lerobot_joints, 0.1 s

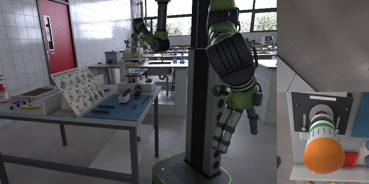R joints 89 -2 128 -14 -87 -144, 86 -627 352, 18 -12 -98, 57 82 1, 119, tips 0 -69 145, 12 67 147, -12 67 147. L joints 41 33 50 -27 -113 -45, 443 593 176, 0 0 -100, -100 0 0, 126, tips 0 75 145, 12 -74 147, -12 -74 147. Torso joints 819. Base. Camera 889 856 438, -47 -84 -27, -87 50 -4
{"right_j1.pos": 89.2, "right_j2.pos": -2.1, "right_j3.pos": 128.4, "right_j4.pos": -13.8, "right_j5.pos": -87.1, "right_j6.pos": -144.1, "right_grip.pos": 94, "right_thumb_x.pos": 0.0, "right_thumb_y.pos": -68.9, "right_thumb_z.pos": 145.3, "right_index_x.pos": 11.5, "right_index_y.pos": 66.8, "right_index_z.pos": 146.9, "right_middle_x.pos": -11.5, "right_middle_y.pos": 66.8, "right_middle_z.pos": 146.7, "left_j1.pos": 40.7, "left_j2.pos": 33.0, "left_j3.pos": 49.6, "left_j4.pos": -27.0, "left_j5.pos": -112.7, "left_j6.pos": -44.5, "left_grip.pos": 100, "left_thumb_x.pos": 0.0, "left_thumb_y.pos": 75.2, "left_thumb_z.pos": 145.4, "left_index_x.pos": 11.5, "left_index_y.pos": -74.1, "left_index_z.pos": 146.5, "left_middle_x.pos": -11.5, "left_middle_y.pos": -74.1, "left_middle_z.pos": 146.5, "t1.pos": 818.8, "forward.pos": 0.0, "left.pos": 0.0, "turn_left.pos": 0.0}

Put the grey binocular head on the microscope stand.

{"right_j1.pos": 89.2, "right_j2.pos": -2.1, "right_j3.pos": 128.4, "right_j4.pos": -13.8, "right_j5.pos": -87.2, "right_j6.pos": -144.1, "right_grip.pos": 100, "right_thumb_x.pos": 0.0, "right_thumb_y.pos": -73.2, "right_thumb_z.pos": 145.4, "right_index_x.pos": 11.5, "right_index_y.pos": 71.6, "right_index_z.pos": 147.1, "right_middle_x.pos": -11.5, "right_middle_y.pos": 71.7, "right_middle_z.pos": 147.0, "left_j1.pos": 40.7, "left_j2.pos": 33.1, "left_j3.pos": 49.5, "left_j4.pos": -27.0, "left_j5.pos": -112.6, "left_j6.pos": -44.5, "left_grip.pos": 100, "left_thumb_x.pos": 0.0, "left_thumb_y.pos": 75.2, "left_thumb_z.pos": 145.4, "left_index_x.pos": 11.5, "left_index_y.pos": -74.1, "left_index_z.pos": 146.5, "left_middle_x.pos": -11.5, "left_middle_y.pos": -74.1, "left_middle_z.pos": 146.5, "t1.pos": 818.8, "forward.pos": 0.1, "left.pos": 0.1, "turn_left.pos": 0.0}
